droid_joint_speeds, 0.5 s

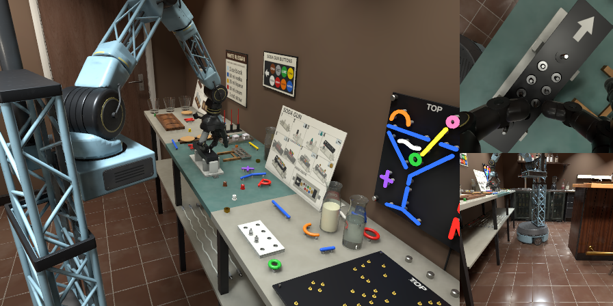R joints -31 46 -15 107 38 33 -27, 656 256 990, -3 15 -99, 96 27 1, 13, tips 0 -20 157, 30 99 175, 0 16 160, -30 100 175. Torso joints 682. Base. Camera -242 -886 1554, 62 69 -37, 74 -67 0

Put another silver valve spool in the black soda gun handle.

[0.08, -0.22, -0.07, 0.28, -0.03, -0.05, 0.00, 0.91, 0.000, 0.000, 0.000, 0.000, 0.039, -0.026, 0.000, 0.003, 0.000, 0.000, 0.032, -0.020, 0.000, 0.000, 0.000, 0.000]
